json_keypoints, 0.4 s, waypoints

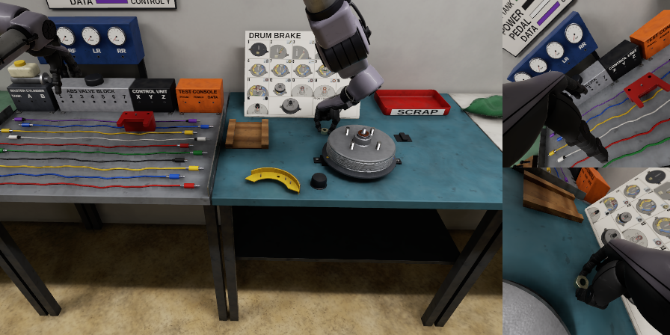R 385 -460 20, 0 0 -100, 67 74 0, 10, tips 15 29 124, 22 62 126, 5 45 63, -12 43 56, -28 40 51. L 335 328 221, 0 0 -100, -100 0 0, 96, tips 15 12 123, 26 -105 124, 5 -106 125, -16 -106 122, -40 -102 103. Base. Camera -588 -223 635, 78 1 -63, 1 -100 -1
{"right": {"points": [386.1, -460.3, 140.4, 375.6, -471.2, 20.5, 395.4, -449.2, 20.4], "thumb": [15.3, 29.1, 123.9], "index": [21.8, 62.1, 125.8], "middle": [5.0, 45.2, 62.7], "ring": [-11.8, 43.0, 55.9], "little": [-27.7, 39.9, 50.8]}, "left": {"points": [334.9, 328.0, 340.6, 277.0, 328.1, 220.5, 393.0, 328.1, 220.6], "thumb": [15.0, 12.0, 123.1], "index": [25.9, -105.4, 124.4], "middle": [5.0, -106.2, 125.3], "ring": [-16.1, -106.3, 121.7], "little": [-39.7, -102.0, 103.2]}, "base": [0.0, 0.0, 0.000]}

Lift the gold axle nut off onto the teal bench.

{"right": {"points": [385.6, -461.0, 133.8, 378.8, -468.5, 13.8, 392.2, -453.5, 13.8], "thumb": [18.8, 44.1, 119.9], "index": [20.3, 46.5, 120.2], "middle": [5.0, 44.4, 63.2], "ring": [-11.6, 42.6, 55.9], "little": [-27.5, 40.0, 50.8]}, "left": {"points": [334.5, 327.7, 340.6, 276.6, 327.7, 220.6, 392.6, 327.7, 220.6]}, "base": [0.1, 0.1, 0.000]}
